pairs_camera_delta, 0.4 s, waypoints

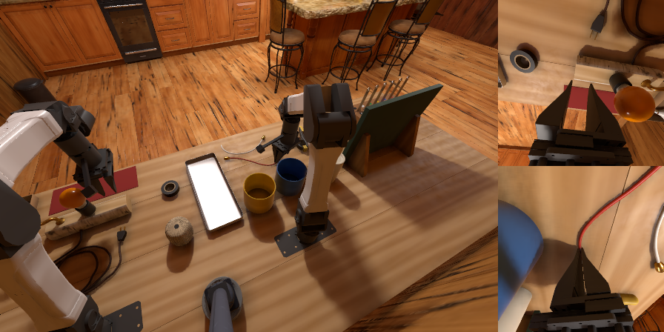R 112 -21 833, -3 63 77, -67 -59 46, 3. L -422 75 608, 0 62 78, -92 30 -24, 30. Camera 641, 0 -64 -77

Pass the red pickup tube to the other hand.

R: position x=-65 y=-38 z=-43 rotation rx=+15.0 ry=-17.7 rz=-13.2 grip=-3 | L: position x=+45 y=-44 z=-34 rotation rx=+15.4 ry=+14.6 rz=+7.0
